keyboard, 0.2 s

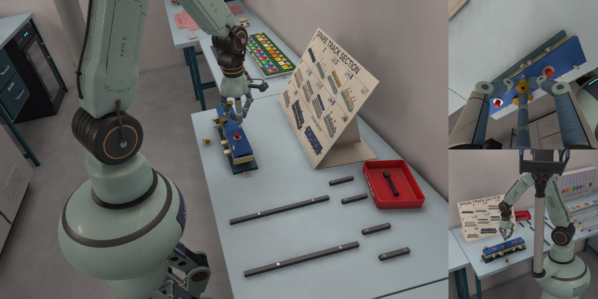R -26 560 841, 0 100 0, -81 0 -58, 19, tips 0 -17 146, 15 9 145, -16 9 147. Base. Camera 677, -8 63 77, 99 13 0

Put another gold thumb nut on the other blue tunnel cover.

> f7 x15 middle 1 0 0
